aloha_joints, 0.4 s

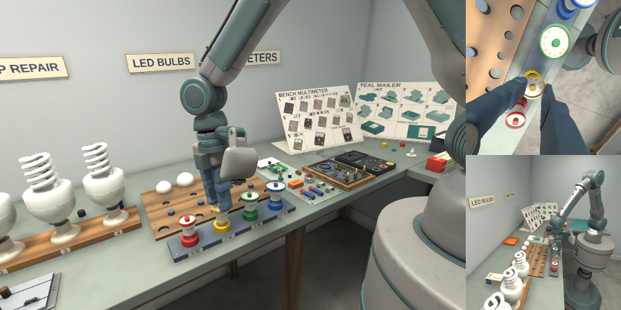R joints -41 28 113 6 47 -64, 366 318 85, -15 -3 -99, -97 -18 16, 30. Torso joints 136. Base. Camera -42 502 385, 82 -43 -37, -48 -87 -6
[-0.717, 0.482, 1.967, 0.104, 0.828, -1.112, 0.34, 0.136, 0.000, 0.000, 0.000]

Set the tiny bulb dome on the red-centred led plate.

[-0.632, 0.498, 1.896, 0.082, 0.868, -1.152, 0.57, 0.136, 0.000, 0.000, 0.000]
